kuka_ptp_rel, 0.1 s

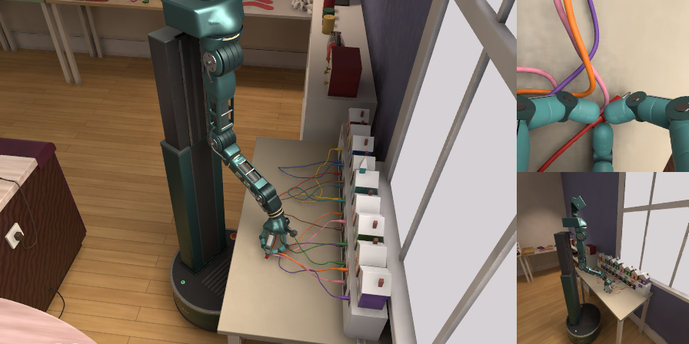R joints 3 -10 78 5 -32 115, 373 -88 8, 18 -54 -83, -70 -66 28, 9, tips 0 -13 137, 9 5 137, -13 8 137. Torso joints 826. Base. Camera 939 -867 1309, -46 57 -67, 77 64 2

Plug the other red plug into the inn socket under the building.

PTP_REL {A1 0.10, A2 -0.20, A3 0.54, A4 0.04, A5 -0.33, A6 -0.11}
GRIP(0.0)
SET_thumb({thumb_x 0.0, thumb_y 2.0, thumb_z -1.0})
SET_index({index_x -1.2, index_y -1.1, index_z -0.7})
SET_middle({middle_x 1.9, middle_y -0.9, middle_z -1.0})
